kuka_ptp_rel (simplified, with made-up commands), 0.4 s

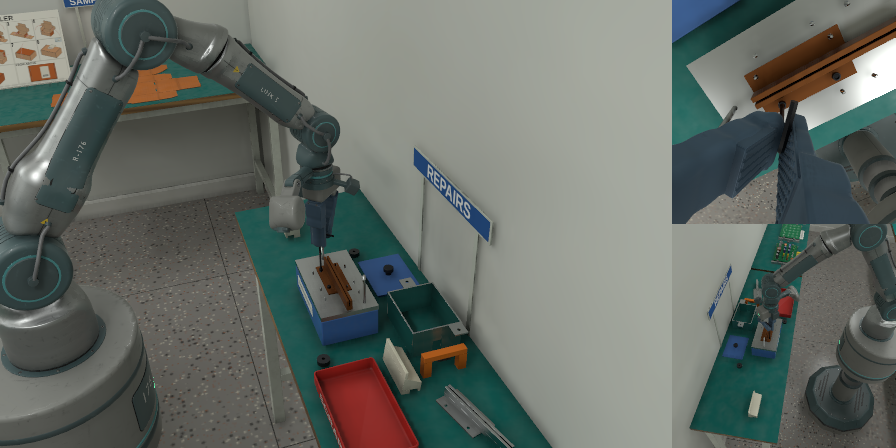R joints -23 31 104 0 46 -121, 522 213 166, -1 0 -100, -58 -82 1, 3. Torso joints 195. Base. Camera 438 -901 898, 9 84 -53, 99 -13 -3

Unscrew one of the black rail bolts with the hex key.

PTP_REL {A1 -0.26, A2 -0.03, A3 0.03, A4 -0.32, A5 -0.50, A6 -38.33}
GRIP(0.1)
